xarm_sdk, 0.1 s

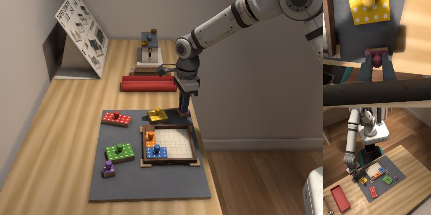R 568 -264 42, 0 0 -100, 52 -86 0, 16. Camera 428 635 639, 20 -81 -55, -96 -26 4
arm.set_servo_cartesian([568.2, -264.1, 41.9, -179.8, 0.0, 31.2])
arm.set_gripper_position(124)

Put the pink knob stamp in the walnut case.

arm.set_servo_cartesian([569.9, -257.5, 53.8, -179.8, 0.0, 30.7])
arm.set_gripper_position(2)
